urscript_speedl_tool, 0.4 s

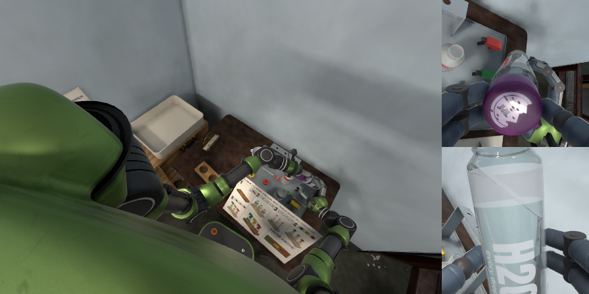R 456 811 286, -3 -1 100, 72 -70 1, 49, tips 0 -34 145, 12 32 146, -12 32 146. L 377 730 290, 69 72 2, 63 -58 -52, 43, tips 0 29 144, 12 -31 146, -12 -31 146. Base. Camera 1043, 0 86 52, 100 0 0

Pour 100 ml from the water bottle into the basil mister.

speedl(in_tool([0.001, 0.000, 0.000, 0.00, 0.00, 0.00]), a=5) # right
rq_move(186) # right
set_thumb([0.000, 0.000, 0.000]) # right
set_index([0.000, 0.000, 0.000]) # right
set_middle([0.000, 0.000, 0.000]) # right
speedl(in_tool([-0.001, -0.002, -0.013, -0.01, 0.00, -1.10]), a=5) # left
rq_move(199) # left
set_thumb([0.000, 0.000, 0.000]) # left
set_index([0.000, 0.000, 0.000]) # left
set_middle([0.000, 0.000, 0.000]) # left
set_base([0.000, 0.000, 0.000])
